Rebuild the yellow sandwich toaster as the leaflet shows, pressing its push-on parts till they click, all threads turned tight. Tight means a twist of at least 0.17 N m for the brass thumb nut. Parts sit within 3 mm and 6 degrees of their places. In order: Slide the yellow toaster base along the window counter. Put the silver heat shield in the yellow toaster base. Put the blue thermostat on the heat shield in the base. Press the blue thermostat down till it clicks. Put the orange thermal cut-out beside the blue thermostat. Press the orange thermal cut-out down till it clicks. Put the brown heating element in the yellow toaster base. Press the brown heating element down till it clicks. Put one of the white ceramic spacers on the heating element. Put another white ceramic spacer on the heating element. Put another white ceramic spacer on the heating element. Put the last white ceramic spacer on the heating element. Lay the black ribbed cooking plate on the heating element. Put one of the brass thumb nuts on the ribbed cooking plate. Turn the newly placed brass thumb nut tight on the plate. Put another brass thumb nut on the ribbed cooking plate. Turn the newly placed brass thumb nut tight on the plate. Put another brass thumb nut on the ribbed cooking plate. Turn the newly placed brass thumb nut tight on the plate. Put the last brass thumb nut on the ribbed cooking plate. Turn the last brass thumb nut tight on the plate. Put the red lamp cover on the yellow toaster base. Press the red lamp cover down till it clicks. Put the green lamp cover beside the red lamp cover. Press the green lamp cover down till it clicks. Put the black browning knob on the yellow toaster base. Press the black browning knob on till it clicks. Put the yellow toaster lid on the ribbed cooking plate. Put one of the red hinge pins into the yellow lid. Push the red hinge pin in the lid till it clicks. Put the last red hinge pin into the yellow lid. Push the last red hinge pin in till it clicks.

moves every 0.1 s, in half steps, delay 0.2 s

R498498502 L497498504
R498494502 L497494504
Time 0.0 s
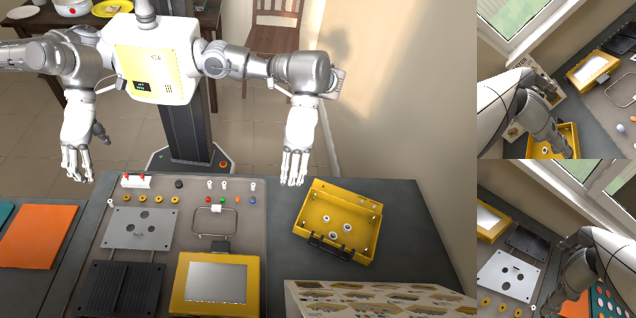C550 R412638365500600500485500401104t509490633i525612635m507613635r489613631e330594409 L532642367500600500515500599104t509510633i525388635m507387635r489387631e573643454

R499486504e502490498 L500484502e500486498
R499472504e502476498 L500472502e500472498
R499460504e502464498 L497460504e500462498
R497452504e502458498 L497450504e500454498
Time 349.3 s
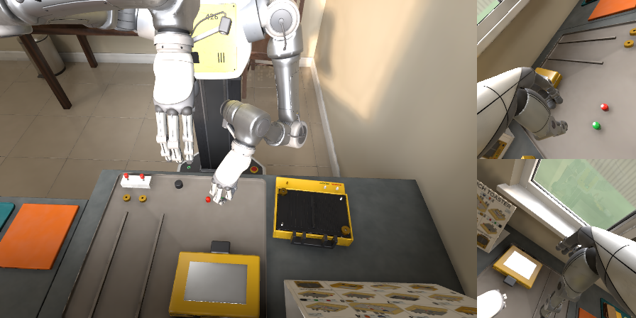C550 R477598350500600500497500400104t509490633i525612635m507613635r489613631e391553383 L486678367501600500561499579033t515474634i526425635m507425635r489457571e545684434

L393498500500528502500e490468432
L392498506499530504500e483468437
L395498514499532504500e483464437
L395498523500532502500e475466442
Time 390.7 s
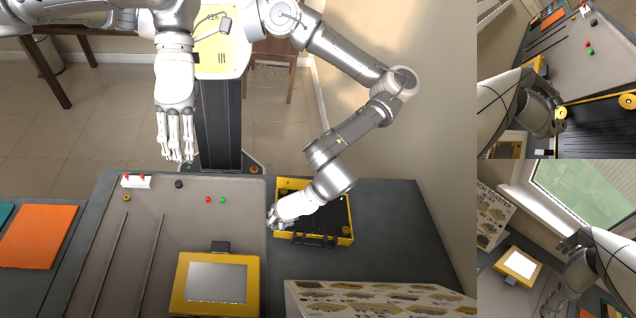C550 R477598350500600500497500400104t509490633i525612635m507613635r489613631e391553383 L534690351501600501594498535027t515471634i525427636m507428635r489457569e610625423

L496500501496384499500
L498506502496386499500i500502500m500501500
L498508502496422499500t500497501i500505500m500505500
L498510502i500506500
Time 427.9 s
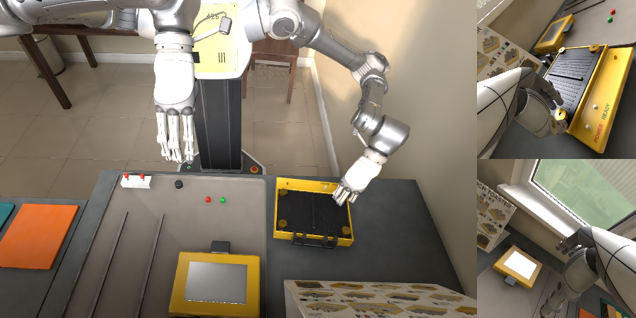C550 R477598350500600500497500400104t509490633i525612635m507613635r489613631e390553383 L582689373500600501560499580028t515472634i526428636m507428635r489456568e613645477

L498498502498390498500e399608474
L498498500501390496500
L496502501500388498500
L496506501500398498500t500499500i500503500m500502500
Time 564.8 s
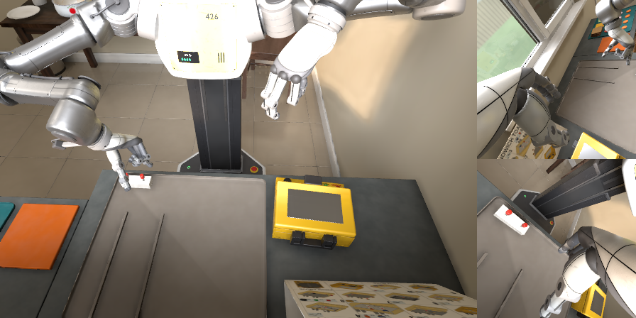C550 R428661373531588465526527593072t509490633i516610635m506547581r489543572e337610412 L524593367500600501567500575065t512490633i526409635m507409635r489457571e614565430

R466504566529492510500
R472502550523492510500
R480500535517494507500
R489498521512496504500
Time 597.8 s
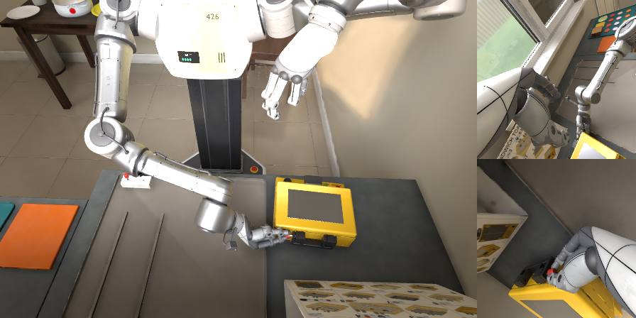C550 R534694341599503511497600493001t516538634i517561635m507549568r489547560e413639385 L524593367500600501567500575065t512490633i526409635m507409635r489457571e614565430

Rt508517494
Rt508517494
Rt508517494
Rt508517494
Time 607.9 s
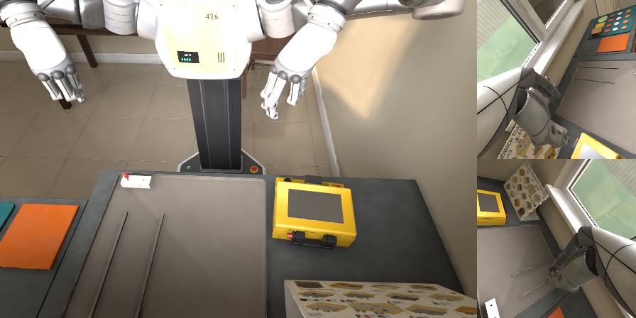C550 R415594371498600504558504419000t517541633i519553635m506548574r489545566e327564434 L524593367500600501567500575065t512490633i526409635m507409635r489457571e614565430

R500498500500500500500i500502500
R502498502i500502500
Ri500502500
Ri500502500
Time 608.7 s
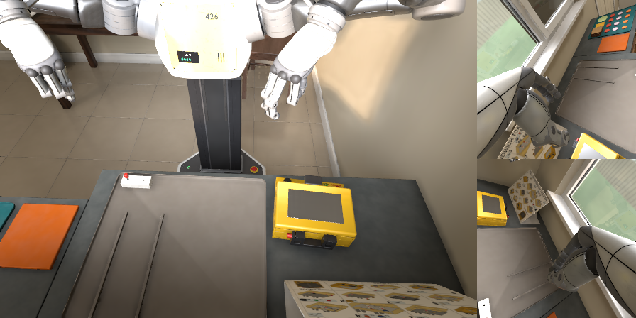C550 R412593371499600501562501422000t517541634i520553635m506548574r489545566e326564439 L524593367500600501567499575065t512490633i526409635m507409635r489457571e614565430

Ri500502500
R500498502i500502500
Ri500502500
Ri500502500 Lt499503501i498496501m499508498
Lt498510501i495488501m498528485
Lt497516500i493483499m499538465
Lt498516499i493485498m501533453
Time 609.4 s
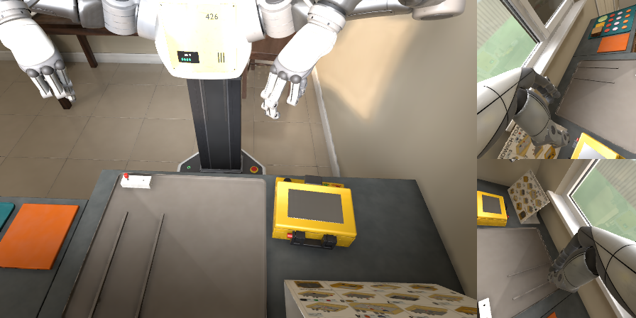C550 R412593371499600501562501422000t517541634i520553635m506548574r489545566e326564439 L524593367500600501567499575066t512492634i525406636m506414634r489457571e614565430

Lm502516462
hold
hold
hold
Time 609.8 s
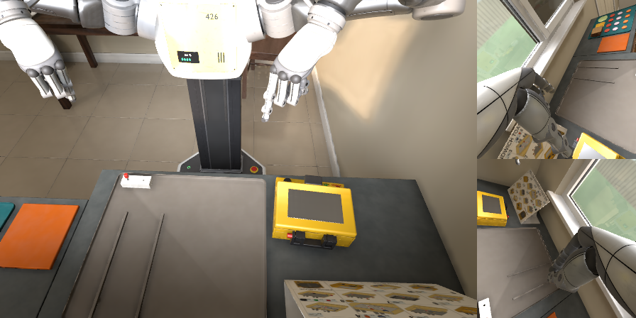C550 R412593371499600501562501422000t517541634i520553635m506548574r489545566e326564439 L524593367500600501567499575073t509510633i517388634m507453582r489457571e614565430

L480510501498506500500t501496501i500502501
L456522499498514500500t501493501i500505501
L432536498498522498500t502490501i500508501
L415546497496528497500t502490500i500510500
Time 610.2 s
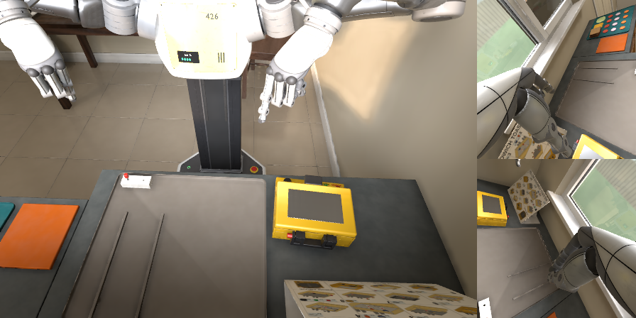C550 R412593371499600501562501422000t517541634i520553635m506548574r489545566e326564439 L521594367500600500569500572070t509507634i517390635m507453581r489457571e614566428

L407552498496530499500t502491500i500510500
L405552498496530499500t501491500i499510500
L405552500496532499500t501491500i499510500
L405552500494532499500t502491500i500511500e437542420
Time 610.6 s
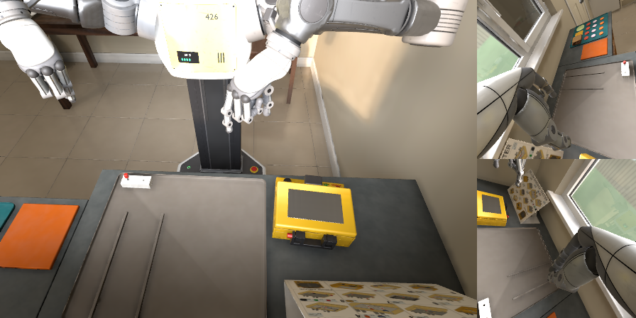C550 R412593370499600501562501422000t517541634i520553635m506548574r489545566e326564439 L500606366502600498584500555049t511494634i516404636m507453581r489457571e603575407

L405552498494532501500t501491500i500511500e434540427
L405554500494534501500t501491500i500511500
L406556504496534499500t501492500i500511500
L410556507496534499500t501493500i500506500
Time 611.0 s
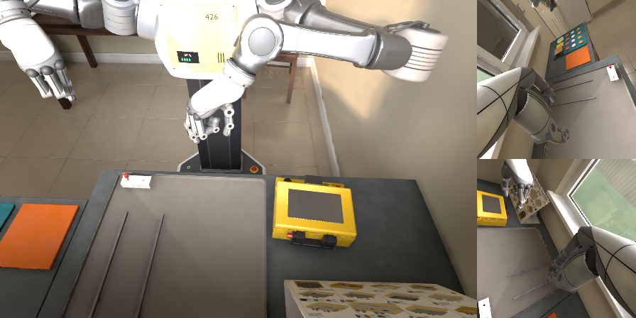C550 R412593371499600501562501422000t517541634i520553635m506548574r489545566e326564439 L482616365502600495594500535033t513484634i516416636m507453581r489457571e592581394

L411558511494536501500t501493500i500506500
L413560515493536503500t499501499
L416562518494536501500t500495499i501510498m500500498r500500499
L420562522494538501500t500498500i500502500m499500500r500500501
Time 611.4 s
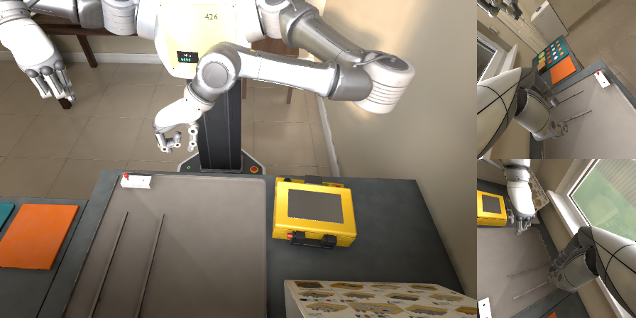C550 R412593371499600501562501422000t517541634i520553635m506548574r489545566e326564439 L460631367500600491600500506019t514475634i516426636m507453580r489457571e571593379

L425562527495538503500t501496500
L431562530495536503500t499500500i500499500m500500501r500500501
L434562534495536503500t501493499i501507498m500500499r500500498
L436560537493538503500t500498500i499499500m500499500r500500499
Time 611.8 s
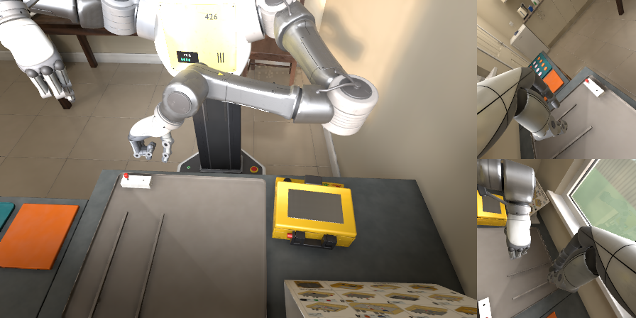C550 R412593371499600501562501422000t517541634i520553635m506548574r489545566e326564439 L444643371497599488598501482016t515473634i517428636m506453580r489457572e559600375

L439560539493538503500i499497501
L445562544495536503500m500500501r500500501
L446562546495536503500
Ri500503500 L446560546495538503500
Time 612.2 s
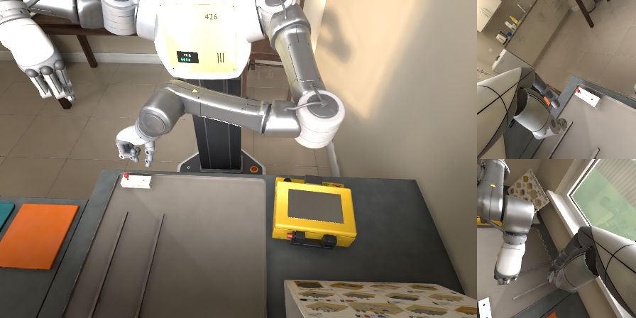C550 R412593371499600501562501422000t517541634i520553635m506548574r489545566e326564439 L430656379492599486589500455013t515470634i516428636m507453580r489457571e544609372

Ri500503500 L444560546495538503500
L440562546495536503500
Ri500502500 L431558542495532503500
L428554538497528504500
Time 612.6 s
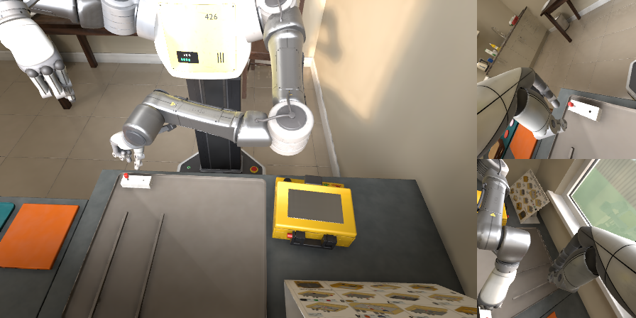C550 R412593371499600501562501422000t517541634i520554635m506548574r489545566e326564439 L417670389487598486573500432014t515471634i516428636m507453580r489457571e530616373

L445548526498518502500
L470540512498508502500
L491522505
hold
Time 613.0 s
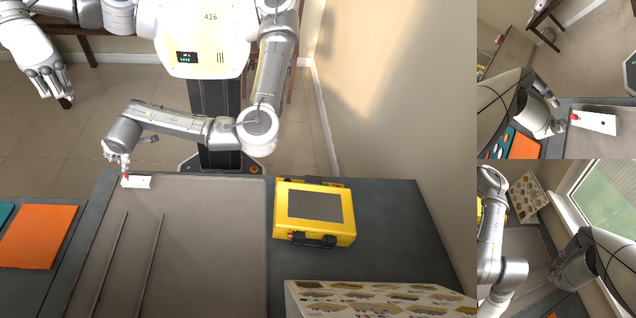C550 R411593371500600501562501422000t517541634i520553635m506548574r489545566e326564439 L404682395483598487560500420014t515471634i516428636m507453580r489457571e513623376

hold
L502498502
hold
hold
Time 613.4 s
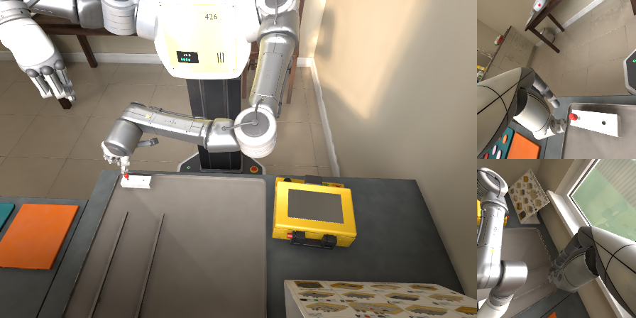C550 R412593371499600501562501422000t517541634i520553635m506548574r489545566e326564439 L403684395482598487560500420014t515471634i516428636m507453580r489457571e511625377

L504498501
L506498499
hold
hold
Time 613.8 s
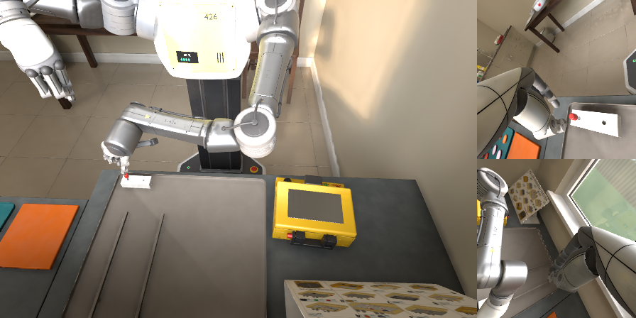C550 R412593371500600501562501422000t517541634i520553635m506548574r489545566e326564439 L403684395482598487560500420014t515471634i516428636m507453580r489457571e512625377

hold
L501510504
L501524504
L504532503e495512505
L504532503
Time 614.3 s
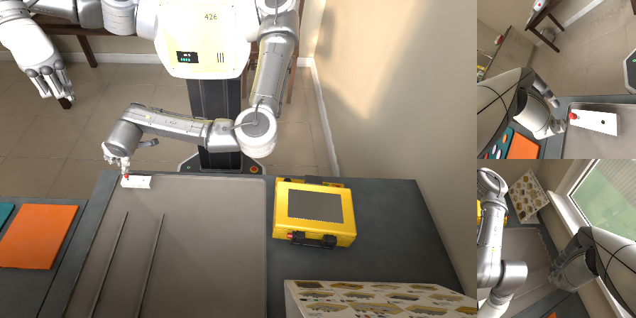C550 R412593371500600501562501422000t517541634i520553635m506548574r489545566e326564439 L404686395482598487560500420014t515471634i516428636m507453580r489457571e512626378

L502530502
L502524502
L502512500
hold
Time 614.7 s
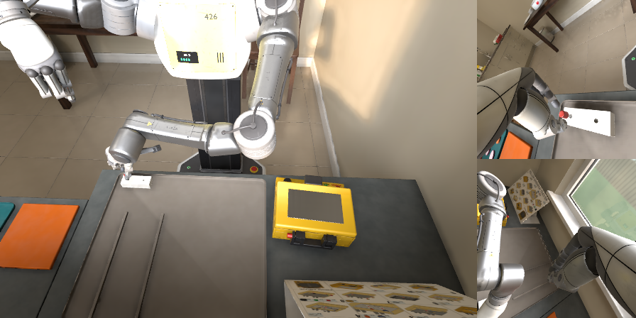C550 R412593371500600501562501422000t517541634i520553635m506548574r489545566e326564439 L404692395483598487560500420014t515471634i516428636m507453580r489457571e511628379

hold
Lt500499500i500503499
Lt501495501i501506500
hold
Lt501495500i500504500
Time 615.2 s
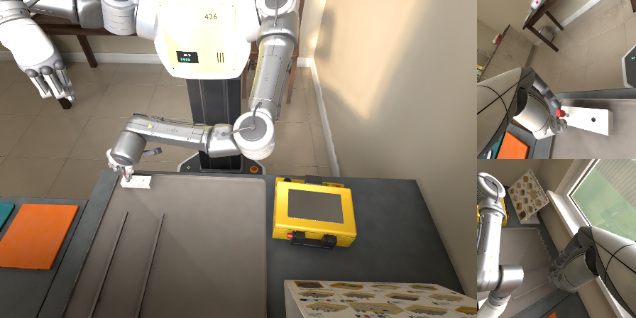C550 R412593371500600501562501422000t517541634i520553635m506548574r489545566e326564439 L404694395482598487560500420013t515470634i516429635m507453580r489457571e511629379

Lt501494500i500506500
Lt501494500
Lt501495500i501506500
Lt501496498i501505498
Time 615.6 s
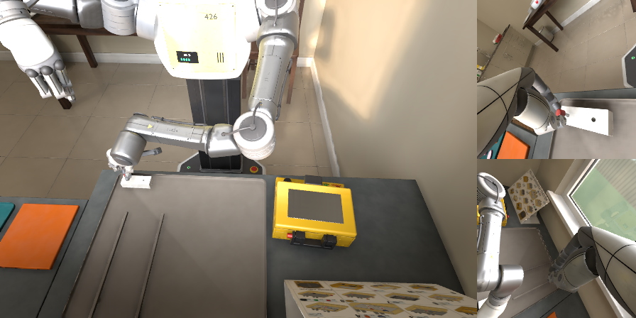C550 R412593371500600501562501422000t517541634i520553635m506548574r489545566e326564439 L404694395482598487560500420002t516463635i517436636m507453580r489457571e511629379

L502500502t501490496i502511496m500500497r500500498
Lt502483493i503516493r500500497
L502496502t502482494i503516494m500500496r500500497
L504484503t501482494i502517494m500500497r500500497
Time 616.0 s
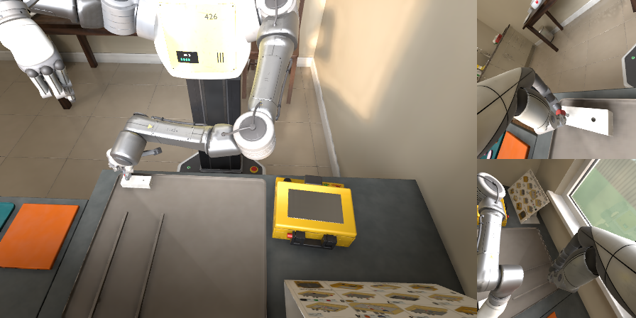C550 R412593371500600501562501422000t517541634i520553635m506548574r489545566e326564439 L404694395482598487560500420001t516462634i518438635m507453578r489457570e511629379

L504468503t502483495m500500497r500500497
L502456502t501483494m500500497r500500497
L502450502500502500500t502483494i503517493m500500497r500499497
L502446502t502483494m500500497r500499497
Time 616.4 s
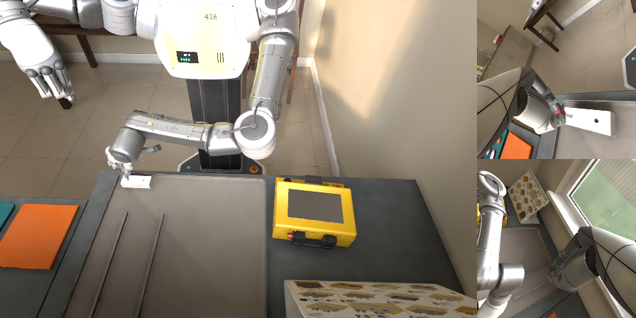C550 R412593371500600501562501422000t517541634i520553635m506548574r489545566e326564439 L404690395482597487560500420000t517462634i517438636m507453575r489456566e512628378

L502450502t502483494m500500497r500499497
L502468502t502483494m500500497r500499497
Lt502483494m500500497
Lt502483494m500499497r500499498
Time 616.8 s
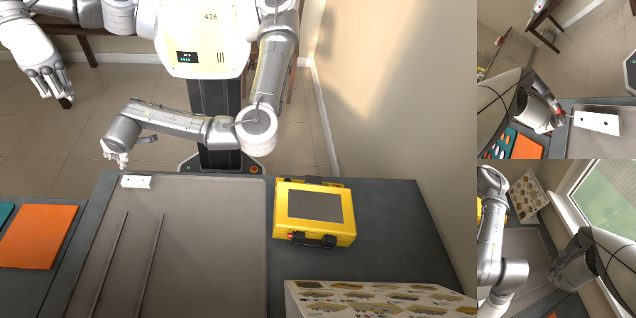C550 R412593371500600501562501422000t517541634i520553635m506548574r489545566e326564439 L404679395482597487559500419000t517462634i517438635m507453571r489455562e512622376

Lt502483494r500499499
L504496503t502483494
L511486508t502483494r500499500
L522478513t502483494
L542484527t502483494
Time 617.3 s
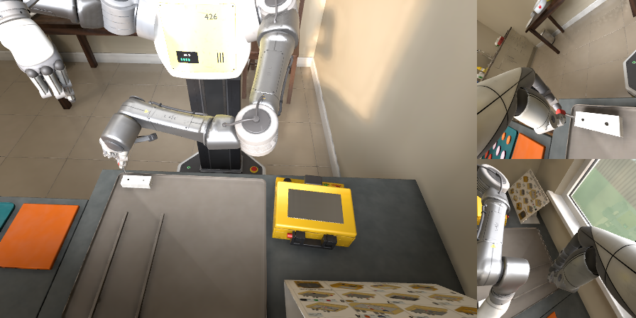C550 R412593371500600501562501422000t517541634i520553635m506548574r489545566e326564439 L404679396482598487559500420001t517462634i517438635m507452568r489454560e513621376

L563492540t502483494
L572498543t502483494
L570498543t502483494
L557500535t502483494
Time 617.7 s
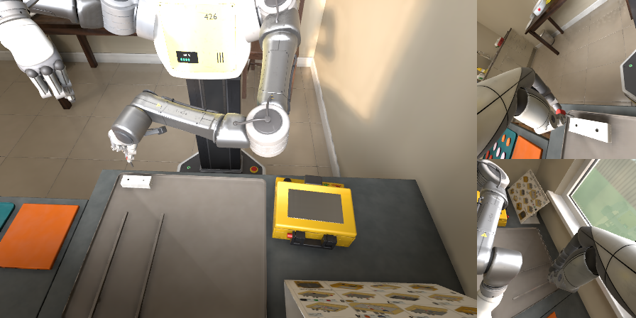C550 R412593371500600501562501422000t517541634i520553635m506548574r489545566e326564439 L412676400482597486559500420001t517462634i517438635m507452568r489453560e520621375

L540500526t502483494
L522500515t502483494
Lt502483494
Lt501483494
